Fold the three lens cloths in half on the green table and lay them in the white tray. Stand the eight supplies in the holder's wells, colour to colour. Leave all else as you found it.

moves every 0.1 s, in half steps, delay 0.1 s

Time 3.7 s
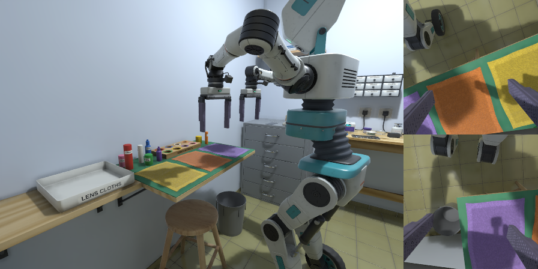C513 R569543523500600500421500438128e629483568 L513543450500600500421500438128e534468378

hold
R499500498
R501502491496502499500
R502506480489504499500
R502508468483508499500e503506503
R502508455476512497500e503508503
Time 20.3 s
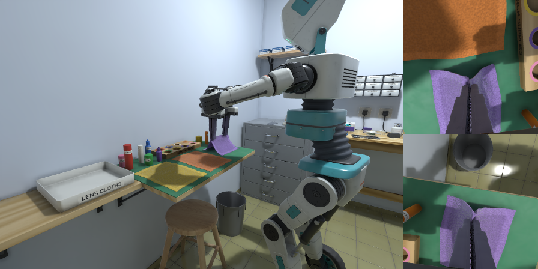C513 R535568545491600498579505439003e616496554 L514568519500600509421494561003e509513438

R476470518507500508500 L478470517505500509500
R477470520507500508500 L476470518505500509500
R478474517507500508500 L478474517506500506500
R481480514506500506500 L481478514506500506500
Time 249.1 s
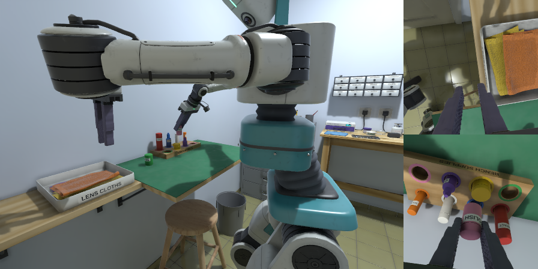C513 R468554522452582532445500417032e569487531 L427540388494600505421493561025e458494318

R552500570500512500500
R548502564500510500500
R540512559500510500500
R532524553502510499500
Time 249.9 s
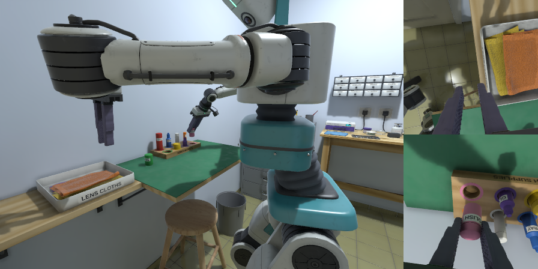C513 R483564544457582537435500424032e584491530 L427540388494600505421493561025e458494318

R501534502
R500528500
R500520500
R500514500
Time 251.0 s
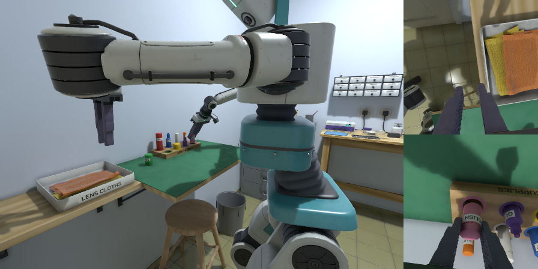C513 R483572545457582537435500424032e582492530 L427540388494600505421493561025e458494318

R501510497
R499514498
R500518500
R500518500e492498502
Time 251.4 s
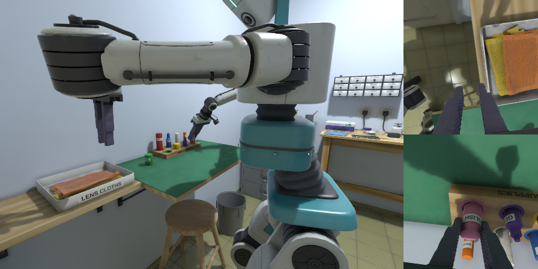C513 R483574545457582537435500424032e582492530 L427540388494600505421493561025e458494318

R500516500e492496502
R500512500
R500510500
hold
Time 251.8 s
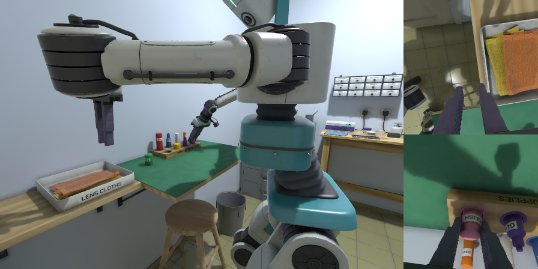C513 R483578545457582537435500424032e580492530 L427541388494600505421493561025e458493318

hold
hold
R500500500500500500523
hold
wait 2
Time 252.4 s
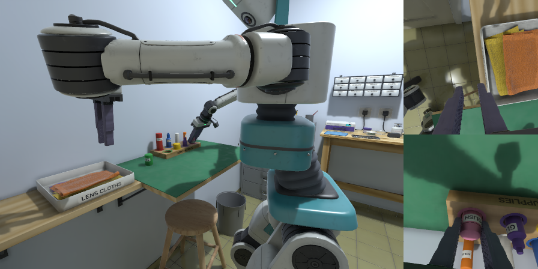C513 R483579545457582537435500424032e580492530 L427540388494600505421493561025e458493318

hold
hold
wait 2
R503494497
R508486493
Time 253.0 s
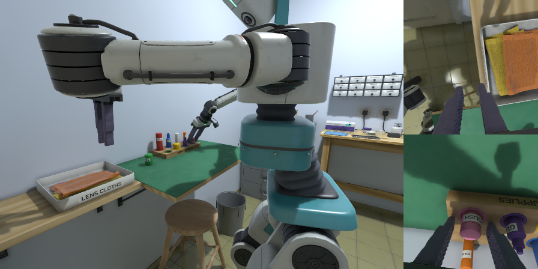C513 R483579545457582537435500424055e580492530 L427540388494600505421493561025e458493318

R513474489
R518464484
R524450478
R529444474
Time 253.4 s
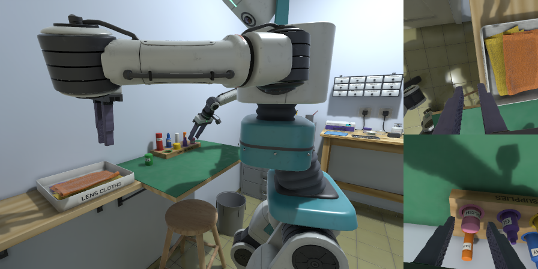C513 R486572542457582537435500424055e584492530 L427540388494600505421493561025e458493318

R519452469500498500500
R504466459500494500500
R477476440500492500500
R458484421500492500500
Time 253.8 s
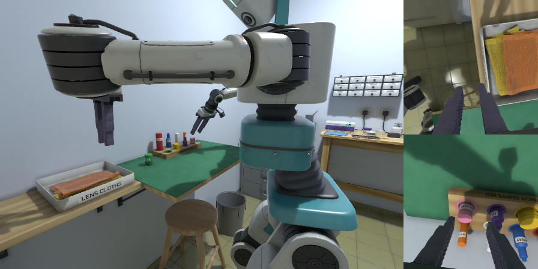C513 R489562533455582536437500422055e591492528 L427540388494600505421493561025e458493318

R447492414500490500500
R445496415500490500500e408482508 Le499500498
R443498413500490500500
R439500415500488500500
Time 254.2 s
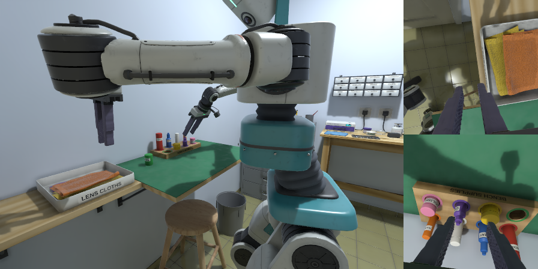C513 R478561515453582533442500418055e575489531 L427540388494600504421493561025e458493318

R438504413497488499500
R438502411498488501500
R438504413500488500500e402492475
R437504415500488500500e400492465
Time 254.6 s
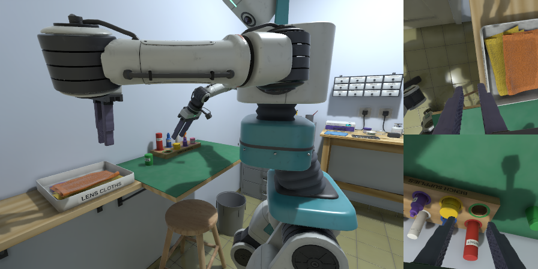C513 R465561495451582529450500413055e552488528 L427540388494600504421493561025e458493318

R439504421500488500500e412498463
R445508425498488501500e425502461
R446512431498490501500
R446516436501492502500
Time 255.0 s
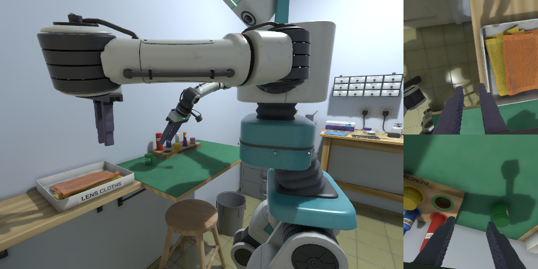C513 R452563478449582525457500410055e533487520 L427541388494600504421493561025e458493318

R449526445501492502500
R453534458498492501500
R460538479
R468540498e482520483
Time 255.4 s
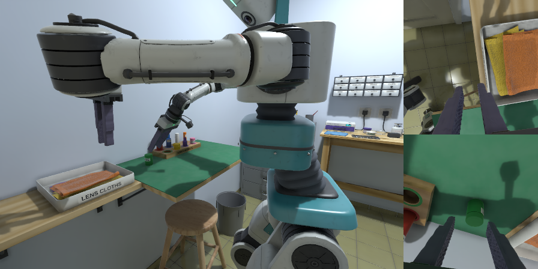C513 R441569468448582522462500407055e520491511 L427540388494600504421493561025e458493318

R473540507501498502500e487518487
R474538510e490520489
R480534509e493518492
R483524507
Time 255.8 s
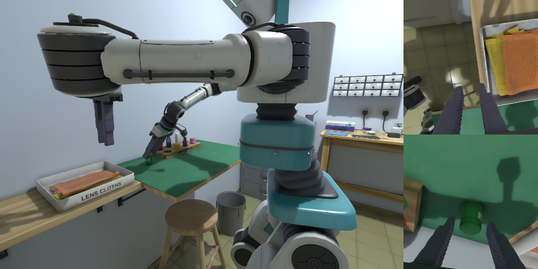C513 R435578469447582522463500407055e517495508 L427540388494600505421493561025e458493318

R489516506
R495510504
R498506501
hold
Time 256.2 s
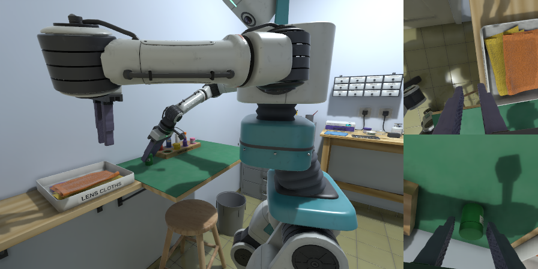C513 R433581470447582521463500407055e516498507 L427540388494600505421493561025e458493318

hold
R500498500500500500496
hold
hold
R500500500500500500496
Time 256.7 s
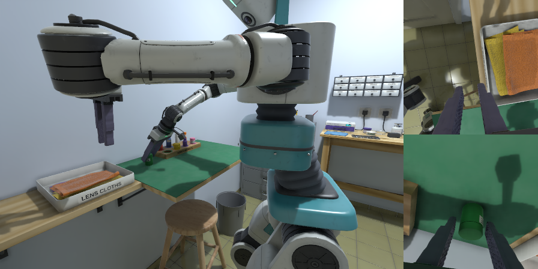C513 R433581470447582521463500407051e516498507 L427540388494600505421493561025e458493318

hold
R500500500500500500496
hold
R500500500500500500496
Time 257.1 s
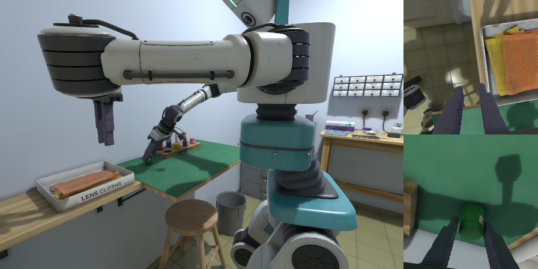C513 R433581470447582521463500407043e516498507 L427540388494600505421493561025e458493318

hold
R500500500500500500496
hold
R500500500500500500496
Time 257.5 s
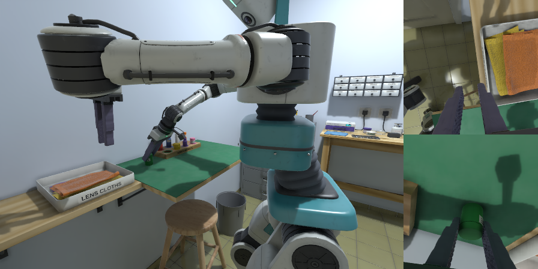C513 R433581470447582521463500407037e516498507 L427540388494600505421493561025e458493318

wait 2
R500492500
R501480502
R501466504
R504460505
R512456517500502500500
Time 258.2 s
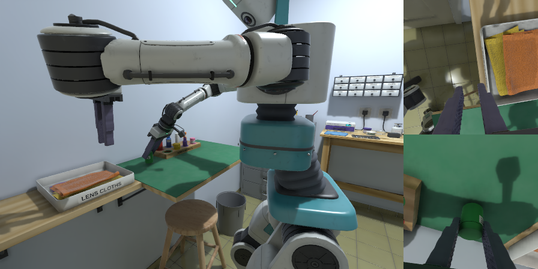C513 R433577470447582521463500407037e517496508 L427540388494600505421493561025e458493318

R519458534500504500500e526468527
R529468552499506498500
R535478562499506498500
R537490570500506500500
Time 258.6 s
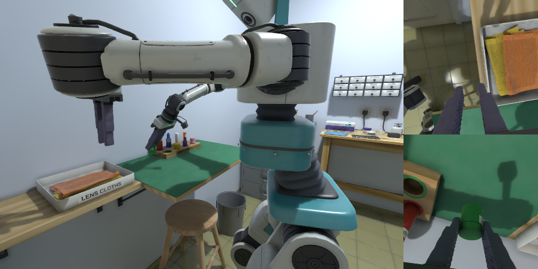C513 R437568477447582523461500408037e522490513 L427541388494600505421493561025e458493318

R540498571500506500500
R538502566500508500500e552496530
R534502559500508500500e548494526
R529508550e542500520
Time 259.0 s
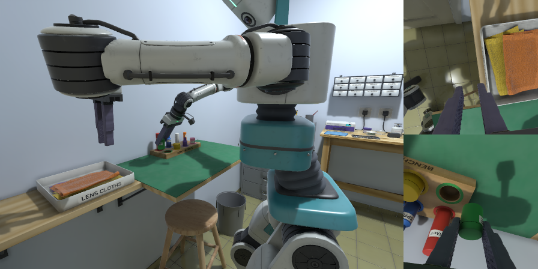C513 R445567492448582525456499410037e535489521 L427540388494600505421493561025e458494318

R525518540502504499500e530506514
R514522525e515510508
R506520511e503508501
R501516502
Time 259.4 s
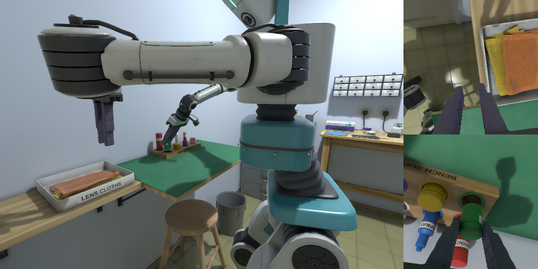C513 R450570501449582527453500411037e542490525 L427540388494600505421493561025e458493318

R501512497
hold
hold
hold
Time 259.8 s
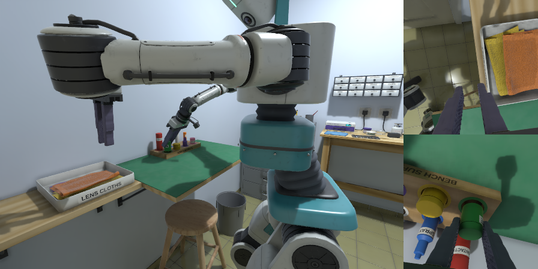C513 R450573501449582527453500412037e541491525 L427540388494600505421493561025e458493318

R500502500
hold
R500506500
R500510500
R501514502
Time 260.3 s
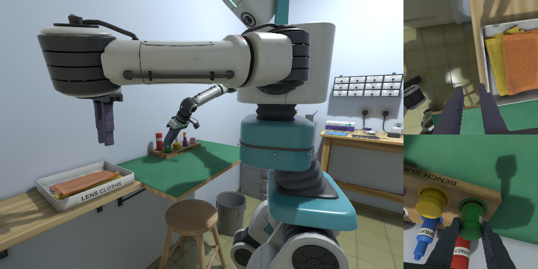C513 R450574501449582527453500412037e541492524 L427540388494600505421493561025e458493318

R501518502
R500518500
R500516500
R500512500
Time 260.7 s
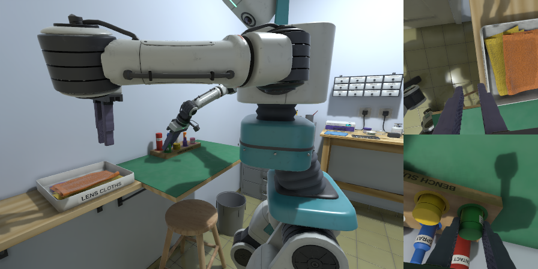C513 R450578501449582527453500412037e541494524 L427540388494600505421493561025e458493318

R499510498
R499504498
hold
R500500500
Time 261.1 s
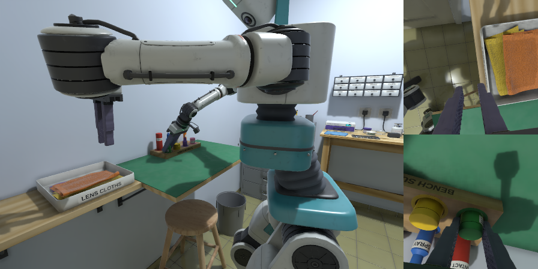C513 R450579501449582527453500412037e540495524 L427540388494600505421493561025e458493318

hold
R500500500500500500513
hold
hold
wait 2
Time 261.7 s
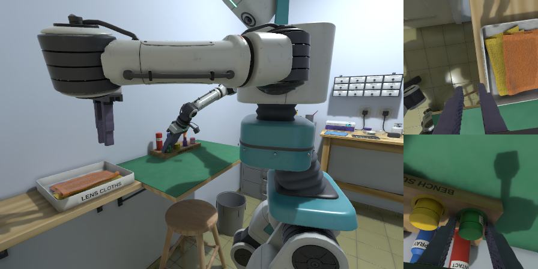C513 R450579501449582527453500412050e540495524 L427540388494600505421493561025e458493318

hold
R504494499
R509486495
R514476491
R522468489
R527456487e520476510
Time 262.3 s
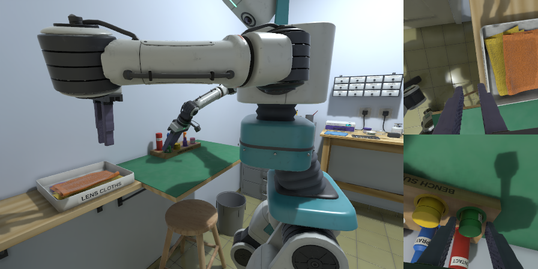C513 R452576500449582527453500412050e542493525 L427540388494600505421493561025e458493318

R532446483e524472509
R538442480499500498500e526474509
R543444478496502495500e523474505
R547446476495502491500
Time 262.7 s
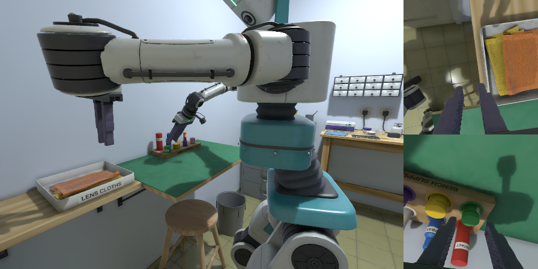C513 R459565496449582527453500411050e547488527 L427540388494600505421493561025e458493318

R553448477494502489500
R559452475494502487500
R563454474494504487500
R560460477494504489500
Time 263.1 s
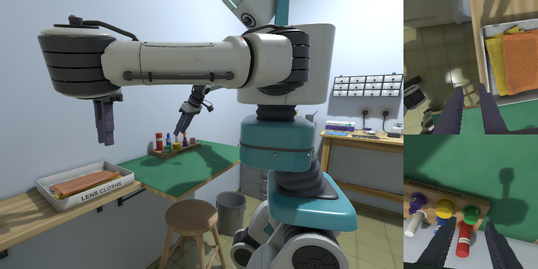C513 R471554491456586524452500412050e553483528 L427540388494600505421493561025e458494318

R552468479495502491500
R539478485496502493500
R526486490498502494500
R513494494499500496500
